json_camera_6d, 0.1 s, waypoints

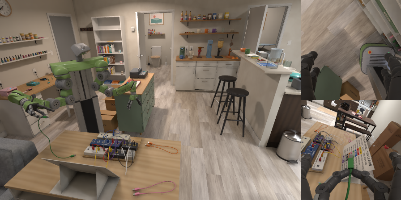R -748 100 1155, 86 49 -14, -18 4 -98, 126, tips 18 -84 142, 18 82 143, -18 8 143, -18 -10 145. L -174 72 1818, 4 90 43, -80 28 -53, 126, tips 18 74 147, 18 -74 147, -18 -74 147, -18 74 147. Base. Camera 1775, -4 -90 -43
{"right": {"position": [-0.748, 0.100, 1.155], "rotation": [0.475, -0.871, -0.126, -0.180, 0.043, -0.983], "gripper": 0.126, "thumb": [0.018, -0.084, 0.142], "index": [0.018, 0.082, 0.143], "middle": [-0.018, 0.008, 0.143], "ring": [-0.018, -0.010, 0.145]}, "left": {"position": [-0.174, 0.072, 1.818], "rotation": [0.598, 0.324, -0.733, -0.800, 0.283, -0.528], "gripper": 0.126, "thumb": [0.018, 0.074, 0.147], "index": [0.018, -0.074, 0.147], "middle": [-0.018, -0.074, 0.147], "ring": [-0.018, 0.074, 0.147]}, "base": [0.000, 0.000, 0.000]}

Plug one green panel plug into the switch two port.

{"right": {"position": [-0.618, 0.146, 1.260], "rotation": [0.586, -0.689, 0.427, 0.303, -0.303, -0.904], "gripper": 0.126, "thumb": [0.018, -0.083, 0.143], "index": [0.018, 0.081, 0.144], "middle": [-0.018, -0.005, 0.136], "ring": [-0.018, 0.004, 0.139]}, "left": {"position": [-0.174, 0.071, 1.818], "rotation": [0.597, 0.323, -0.734, -0.801, 0.281, -0.529], "gripper": 0.126, "thumb": [0.018, 0.074, 0.147], "index": [0.018, -0.074, 0.147], "middle": [-0.018, -0.074, 0.147], "ring": [-0.018, 0.074, 0.147]}, "base": [0.000, 0.000, 0.000]}
